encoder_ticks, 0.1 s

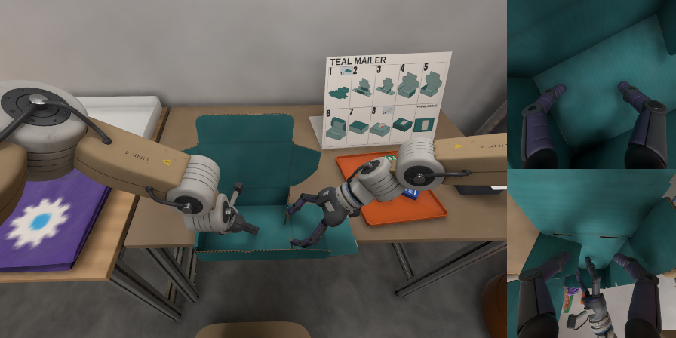R joints 86 36 -122 97 -22 11 -30, 374 -115 49, 0 62 -78, -100 -2 -1, 68, tips 0 -41 146, 0 43 147. L joints 88 -1 -125 95 -48 -29 -111, 400 37 19, 39 -16 -91, -41 -91 -1, 82, tips 0 50 146, 0 -48 147. Torso joints 534. Base. Head -1 49. Camera 95 -2 600, 65 -1 -76, -2 -100 0
3023,2460,654,3157,1796,2176,1702,68,0,-41,146,0,43,147,3048,2032,631,3125,1507,1718,780,82,0,50,146,0,-48,147,534,0,0,2048,2034,2609

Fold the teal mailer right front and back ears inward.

3033,2508,634,3144,1800,2224,1625,69,0,-42,146,0,43,147,3036,2033,623,3109,1525,1722,763,83,0,50,146,0,-49,147,533,0,0,2048,2034,2609
